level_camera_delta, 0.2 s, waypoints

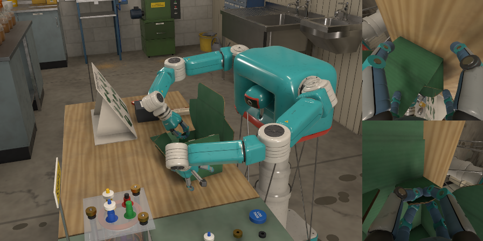R -8 716 1368, 57 81 14, 78 -49 -39, 1, tips 0 -7 121, 7 0 122, 0 7 122, -6 0 122. L 17 698 1072, 23 68 70, -9 73 -68, 123, tips 0 65 123, 66 0 123, 0 -71 123, -66 0 124. Base. Camera 777, -1 43 90, 100 3 0

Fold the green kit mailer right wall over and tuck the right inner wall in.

R501505501500500501499t501521486i461503455m502460451r537503456 L495503514498497497467t500485502i478500503m500525505r522500503 B500500500
